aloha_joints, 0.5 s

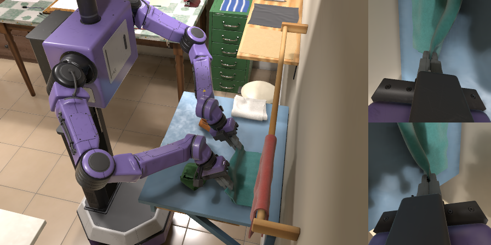R joints 59 52 93 102 -130 -65 -5, 578 -224 847, 58 0 -81, 81 0 58, 5. L joints 65 10 86 79 -126 -82 16, 579 -34 847, 58 -1 -81, -81 0 -58, 5. Torso joints 810. Base. Camera 648 -963 1865, -21 69 -70, 97 26 -3
[1.136, 0.175, 1.496, 1.372, -2.195, -1.425, 0.287, 0.06, 1.028, 0.916, 1.629, 1.778, -2.271, -1.126, -0.081, 0.05, 0.810, 0.000, 0.000, 0.000]

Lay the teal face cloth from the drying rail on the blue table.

[1.100, 0.181, 1.471, 1.392, -2.150, -1.430, 0.302, 0.05, 0.971, 0.926, 1.627, 1.795, -2.244, -1.142, -0.084, 0.05, 0.811, 0.000, 0.000, 0.000]
